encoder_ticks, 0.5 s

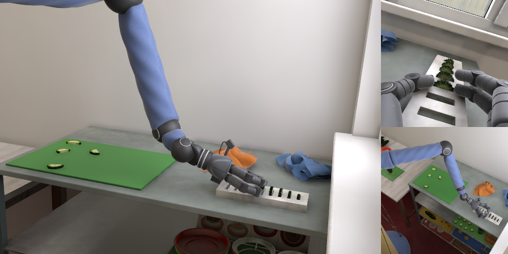R joints -40 96 -62 84 -49 -33 -36, -245 -1108 41, -68 -66 -30, -72 66 19, 36, tips 0 -30 158, 15 28 159, -15 30 160. Torso joints 863. Base. Camera -1106 -301 515, 82 -51 -26, -52 -85 5
1592,3136,1343,3006,1487,1673,1640,36,0,-30,158,15,28,159,-15,30,160,863,0,0,2048

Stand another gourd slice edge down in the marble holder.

1592,3140,1342,3013,1485,1673,1644,43,0,-34,158,15,32,159,-15,32,160,863,0,0,2048
